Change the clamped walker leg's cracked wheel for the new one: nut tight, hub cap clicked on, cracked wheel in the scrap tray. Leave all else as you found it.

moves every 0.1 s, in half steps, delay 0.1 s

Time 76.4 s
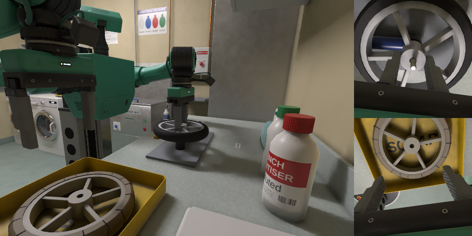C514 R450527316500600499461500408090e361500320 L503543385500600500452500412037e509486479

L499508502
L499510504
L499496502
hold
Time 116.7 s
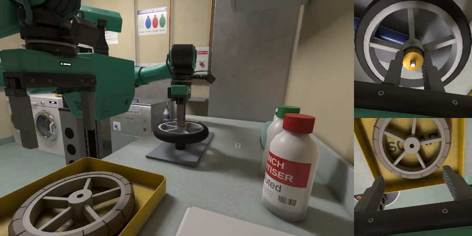C514 R450527316500600499461500408090e361500320 L503541385500600500473500404029e509486479

L499498504500500500500
hold
hold
hold
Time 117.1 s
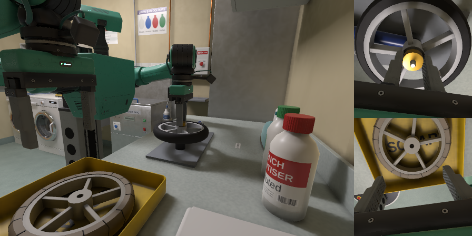C514 R450527316500600499461500408090e361500320 L503541385500600500465500406029e509486479

hold
L499498504500500500525
hold
hold
hold
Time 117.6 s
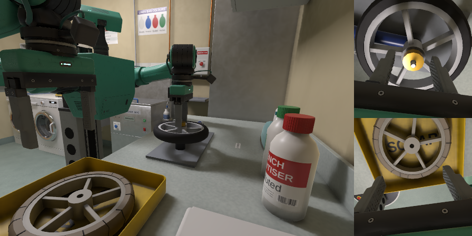C514 R450527316500600499461500408090e361500320 L503541385500600500466500406054e509486479

L498498501
L496482505
L497460512
L492454535
L487468567
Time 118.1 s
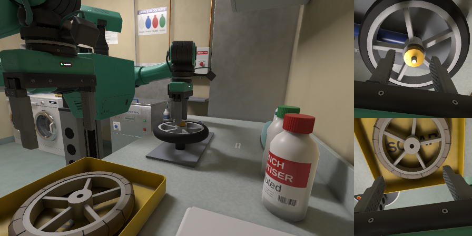C514 R450527316500600499461500408090e361500320 L503537386500600500465500406054e509484479

L483484593
L480494603500500500506
L480498605
L478498604
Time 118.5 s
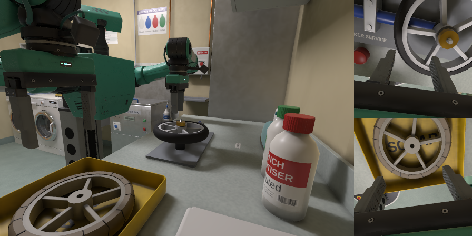C514 R450527316500600499461500408090e361500320 L500533403501600500465500406057e517481495

L477500606
L479502606
L482516599
L484536585
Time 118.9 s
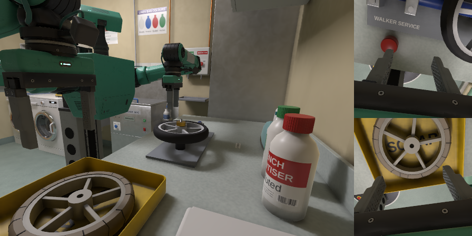C514 R450527316500600499461500408090e361500320 L496533425501600500465500406060e523481515

L489552559
L493562531e507530519
L496560513e506528508
L498548506e504524501
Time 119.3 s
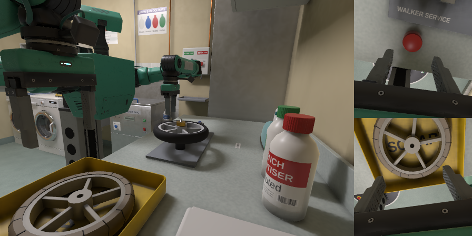C514 R450527316500600499461500408090e361500320 L493545438501600500466500406060e526488525

L499536502
L499524502
L499514502
hold
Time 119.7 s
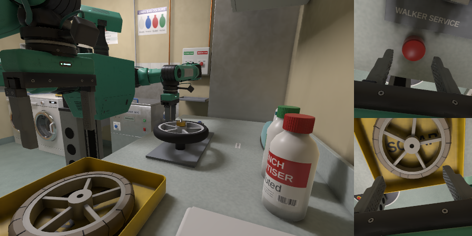C514 R450527316500600499461500408090e361500320 L493552439501600500465500406060e526491525

hold
L497500503
L498516501
L499534502
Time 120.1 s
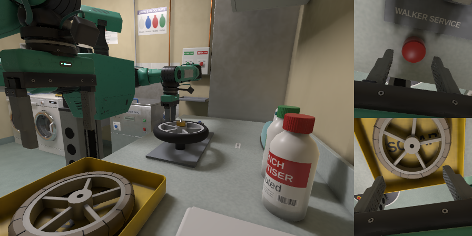C514 R450527316500600499461500408090e361500320 L493553439501600500465500406060e527492525

L499540502
L498536501
L498526501
L499518502
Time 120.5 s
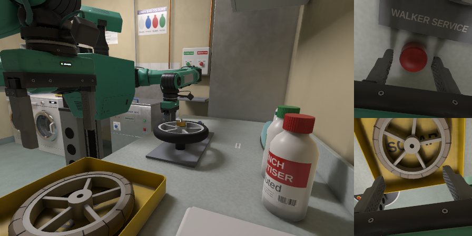C514 R450527316500600499461500408090e361500320 L493561438501600500465500406060e527496524

L499508502
hold
hold
L499498504500500500460
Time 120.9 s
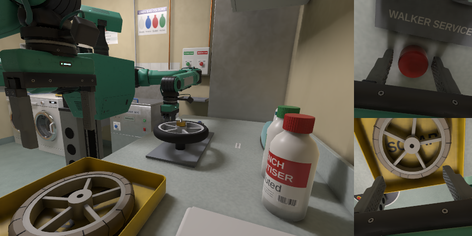C514 R450527316500600499461500408090e361500320 L493564438501600500465500406060e527497524

L499498504500500500460
L499498502500500500460
L498498501500500500460
L498498501500500500490
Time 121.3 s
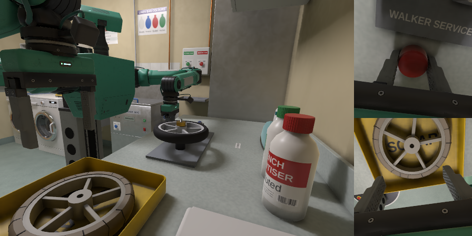C514 R450527316500600499461500408090e361500320 L493564438500600501465501406042e527497524

L499498502500500500490
L499498502500500500490
hold
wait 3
L499480504
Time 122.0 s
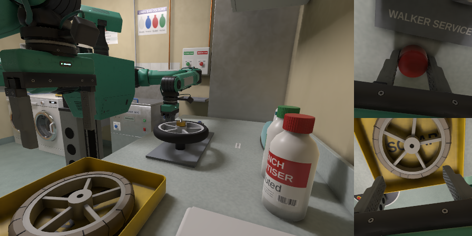C514 R450527316500600499461500408090e361500320 L493564438500600501465501406042e527497524

L499458504
L497436503
L498422501
L498408499
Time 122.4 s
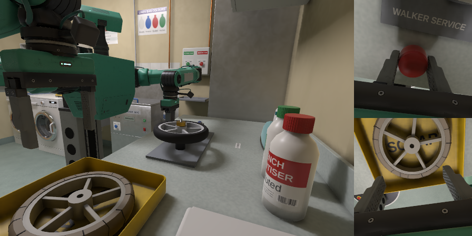C514 R450527316500600499461500408090e361500320 L493556438500600501465501406042e527493525

L500402494
L504410472e489452474
L510428445e485460450
L513458418e483478428
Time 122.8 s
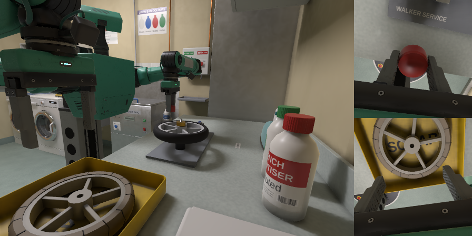C514 R450527316500600499461500408090e361500320 L494536435500600500465501406042e525482523

L518482403e480494413
L519496399e476502410
L518500401e472504411
L519500406
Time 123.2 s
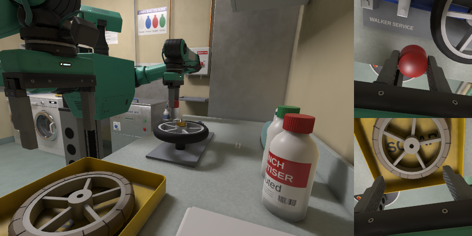C514 R450527316500600499461500408090e361500320 L497530415500600502465501406042e520479505

L518500409
L515500419
L514502431
L511506447496500499500
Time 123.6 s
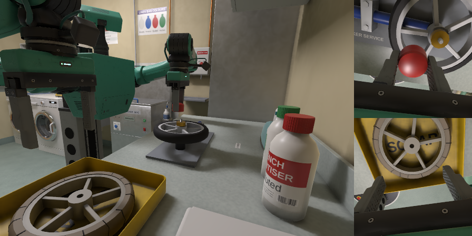C514 R450527316500600499461500408090e361500320 L501530393499600502465501406042e511481484

L509510461
L507514477
L503514490
L498508499
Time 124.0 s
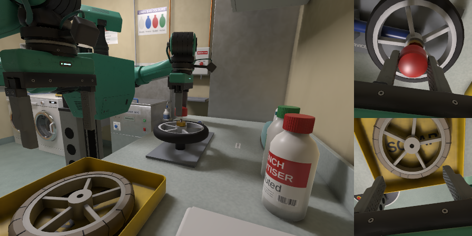C514 R450527316500600499461500408090e361500320 L503532386500600500465500406042e508482479

hold
hold
hold
L499506502
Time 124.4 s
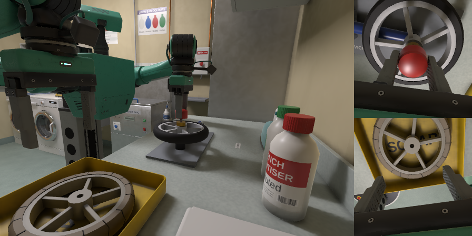C514 R450527316500600499461500408090e361500320 L503534385500600500465500406042e508483479

L499514502
L499516504
L499516504
L499516504
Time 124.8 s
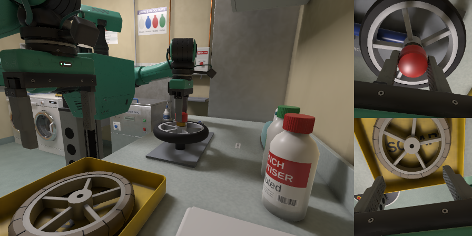C514 R450527316500600499461500408090e361500320 L503537385500600500465500406042e508485479

L499516504
L499514502
L499512502
L499512502
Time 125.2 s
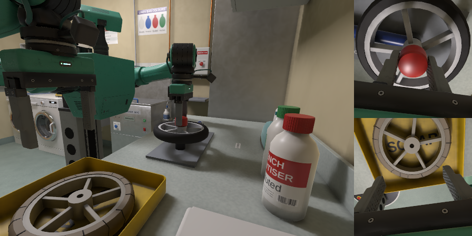C514 R450527316501600499461500408090e361500320 L503540385500600500465500406042e509486479

L499518502
L499524502
L499528502
hold
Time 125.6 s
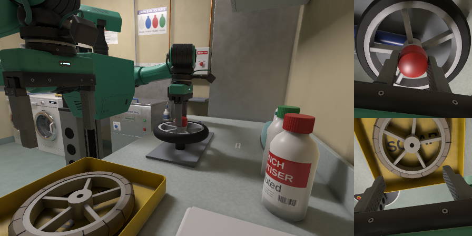C514 R450527316501600499461500408090e361500320 L503540385500600500466500406042e509487478

hold
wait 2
L499510502
L499502502
L499496502
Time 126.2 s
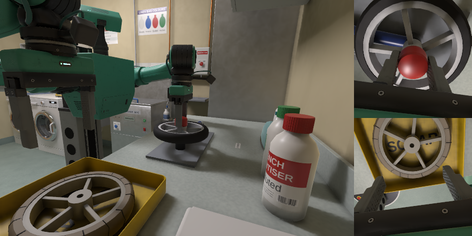C514 R450527316500600499461500408090e361500320 L503541385500600500466500406042e509487478

L499494502
hold
hold
L499498504
hold
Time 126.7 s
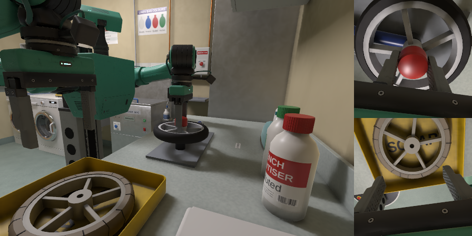C514 R450527316500600499461500408090e361500320 L503541385500600500465500406042e509487479

hold
hold
L497498503500500500518
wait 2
L499498502
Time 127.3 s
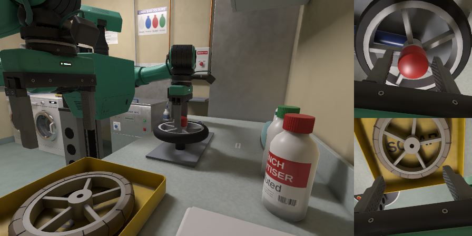C514 R450527316500600499461500408090e361500320 L503541385500600500465500406060e509487479

L499496502
L497476503
L497450503500500500530
L490432507
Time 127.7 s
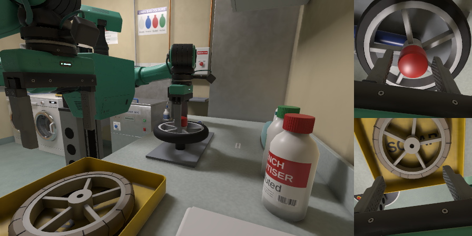C514 R450527316500600499461500408090e361500320 L503538385500600500465500406060e508484479

L480422511
L471426514
L466436517
L466448517
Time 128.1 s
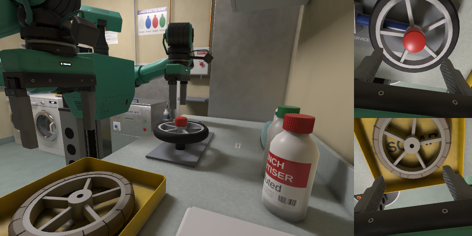C514 R450527316500600499461500408090e361500320 L498522387500600500465500406090e507476480

L468458516
L475468515
L480478511
L488486507
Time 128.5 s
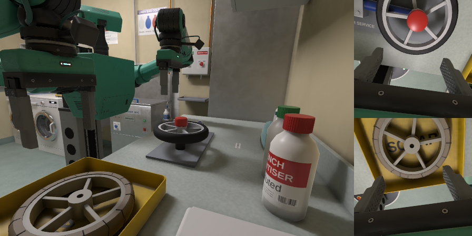C514 R450527316500600499461500408090e361500320 L493514390500600500465500406090e506472481

hold
hold
hold
hold
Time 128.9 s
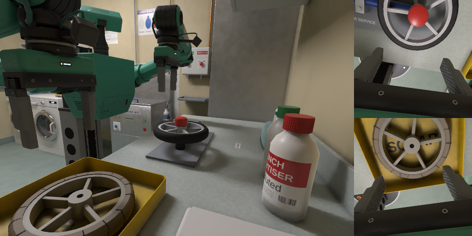C514 R450527316500600499461500408090e361500320 L492513390500600500465500406090e506471481

hold
hold
hold
hold
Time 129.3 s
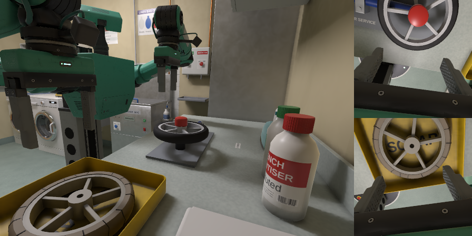C514 R450527316500600499461500408090e361500320 L492513390500600500465500406090e506472481

hold
hold
hold
hold
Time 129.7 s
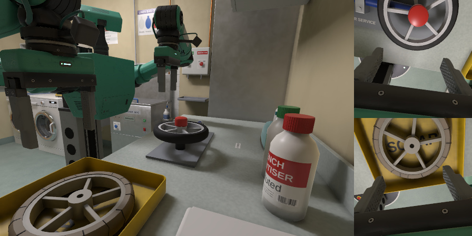C514 R450527316500600499461500408090e361500320 L492513390500600500465500406090e506472481

done
